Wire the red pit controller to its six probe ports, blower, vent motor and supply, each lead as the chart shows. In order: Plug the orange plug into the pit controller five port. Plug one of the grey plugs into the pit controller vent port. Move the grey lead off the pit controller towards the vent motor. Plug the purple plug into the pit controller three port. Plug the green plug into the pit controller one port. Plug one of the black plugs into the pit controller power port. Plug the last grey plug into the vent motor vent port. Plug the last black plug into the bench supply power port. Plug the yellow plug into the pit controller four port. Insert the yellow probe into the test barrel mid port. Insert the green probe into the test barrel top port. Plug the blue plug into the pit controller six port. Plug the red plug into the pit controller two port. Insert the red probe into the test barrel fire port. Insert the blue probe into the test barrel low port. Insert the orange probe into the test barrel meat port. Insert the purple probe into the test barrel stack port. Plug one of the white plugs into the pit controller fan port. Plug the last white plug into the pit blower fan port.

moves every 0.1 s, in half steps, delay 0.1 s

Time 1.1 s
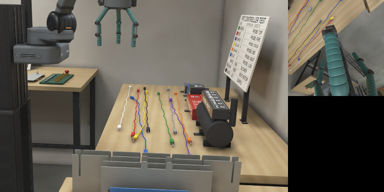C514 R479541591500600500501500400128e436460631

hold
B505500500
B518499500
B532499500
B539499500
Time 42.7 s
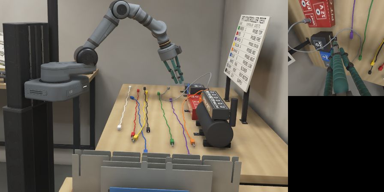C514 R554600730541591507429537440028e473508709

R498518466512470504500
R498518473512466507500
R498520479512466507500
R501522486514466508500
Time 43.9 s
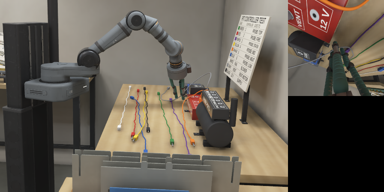C514 R556619724519590540462544419028e493519685

R504512505
R502506504
R500502503
hold
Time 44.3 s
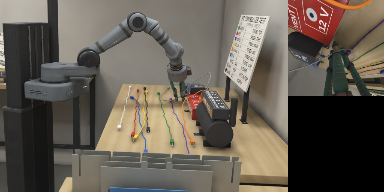C514 R556622725519590540462544419028e495521686

R500500500500500500479
hold
hold
hold
hold
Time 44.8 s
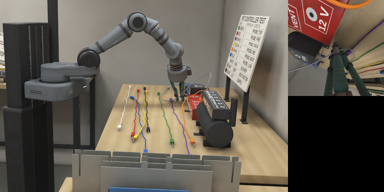C514 R556622725519590540462544419017e495521686

hold
hold
R499492502
R499484504
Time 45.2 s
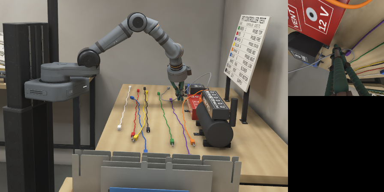C514 R556622725519590540462544419006e495521686

R499476514500504500500
R500472527500510500500
R500476540500518500500
R500482550500528500500
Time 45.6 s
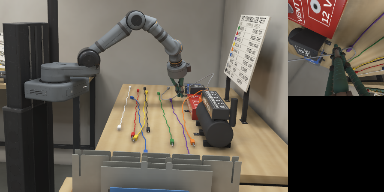C514 R556617728521590540459545420005e492519689

R502488557500532500500
R500498560500530500500
R500508557500528500500
R499516554500526500500
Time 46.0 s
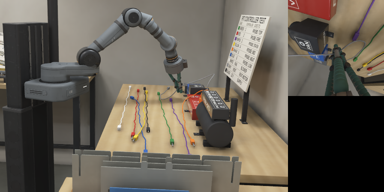C514 R556615740528590534442545431005e487517699

R502522544500518500500
R502526531
R501522516
R498518506
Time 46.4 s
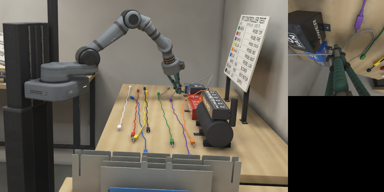C514 R556619750532590530434544439005e487519709

R499510502
hold
hold
R500500490500492500500
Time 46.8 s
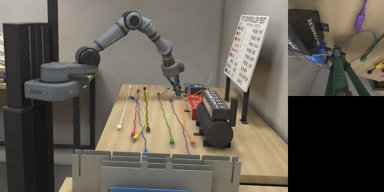C514 R556622751532590530434544439005e488521710

R499502482500484500500
R500502477500480500500
R498502479500480500500
R499502484500486500500
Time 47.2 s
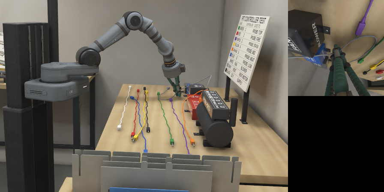C514 R556622747530590533440544433005e489521706

R500500490500492500523
hold
hold
hold
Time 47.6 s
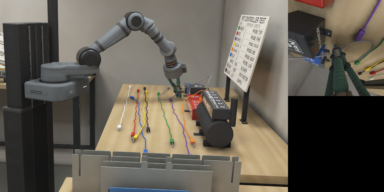C514 R556622745527590535446544429009e491521702

hold
hold
R498498499
R493486492
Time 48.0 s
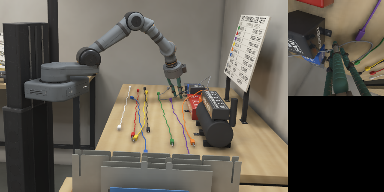C514 R556622745527590535445544429028e491521703

R489470484502500501500
R483458472503502502500
R479456464505506506500
R481464468509512514500
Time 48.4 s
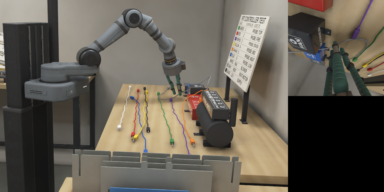C514 R553616742527589536445545430028e487516699

R485476474513516522500
R490484477515520526500
R492488481515520526500
R493490482516520525500
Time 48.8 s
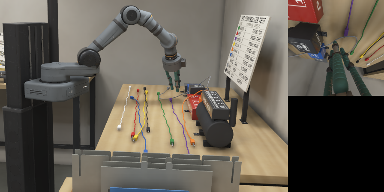C514 R550610735518589541431541441028e487514692

R493492482516522525500
R493494482516520525500
R492494481516520525500
R492496481516520525500
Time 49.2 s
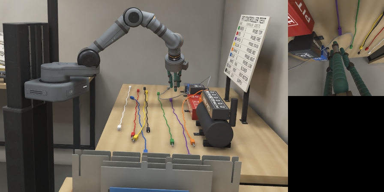C514 R548608731508587549415532458028e490516686

R492496481515520524500
R493498482515520524500
R493498482516520525500
R494500481516520525500
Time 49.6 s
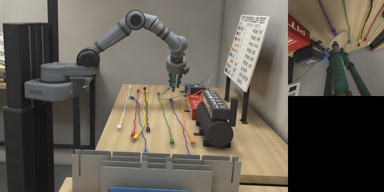C514 R547607727501581558405519475028e493519680

R494502481516520525500
R495504484516520525500
R495504484515522524500
R496506482515522524500
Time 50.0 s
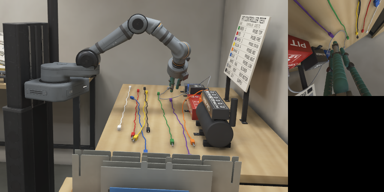C514 R545607723496573568400502492028e497523673

R495506484516520525500
R495506484516520525500
R498508483515520524500
R496508485515520524500
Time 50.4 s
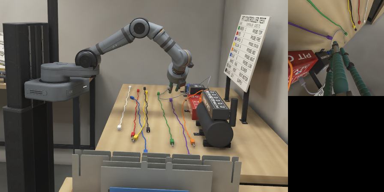C514 R544608720495564577402483508028e500527667

R496510485515520524500
R496512485514518521500
R497514488511514518500
R497518488508510513500
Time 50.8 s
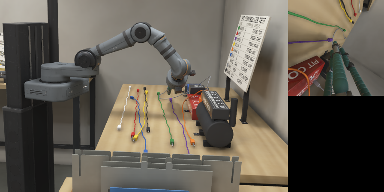C514 R544611716496554584409464519028e502532661

R498520486506508509500
R498520489
R498516493
R498510499
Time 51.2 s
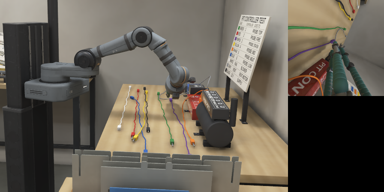C514 R543615713498550587413456523028e503536657

hold
hold
R500500510
R502500521
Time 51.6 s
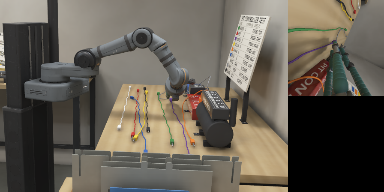C514 R543616713498550587413456523028e504537657

R502502534
R503506540500502500500
R503514540
R502522534
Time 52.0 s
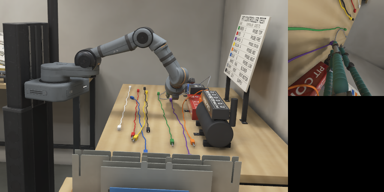C514 R543617720498550587413456523028e504537662

R502522521
R500520510500502497500
R499512502
R501506498500500500500
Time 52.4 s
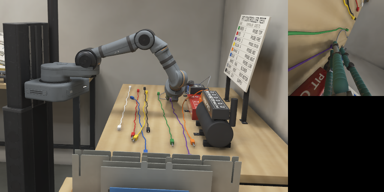C514 R544621725499550587413457524028e506540665

R501504498
hold
hold
R500502500500500500472
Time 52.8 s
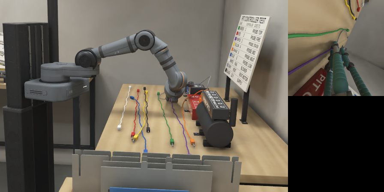C514 R544622725499550587413457524028e506540665

hold
hold
hold
hold
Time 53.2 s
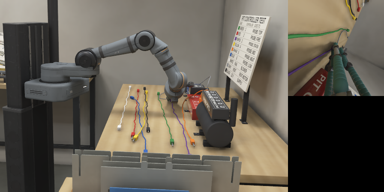C514 R544622725499550587413457524017e506541665

hold
hold
hold
hold
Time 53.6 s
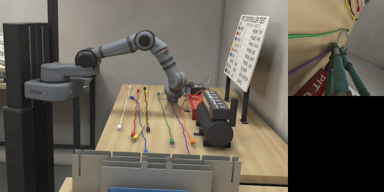C514 R544622725499550587413457524016e506541665

hold
R500480490
R501462478498498499500
R501450466493494492500
R503446460488488486500
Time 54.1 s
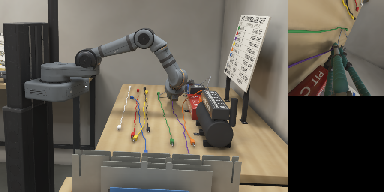C514 R544618722499551586413457524016e505537664

R504452458483482482500
R503460460482478481500
R502466464480478480500
R501470466480478480500
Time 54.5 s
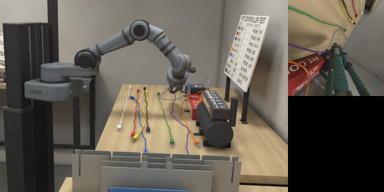C514 R545607712496562578405474515016e499527661

R500472467480478480500
R502472464478478479500
R502472464478480479500
R502472464480480480500
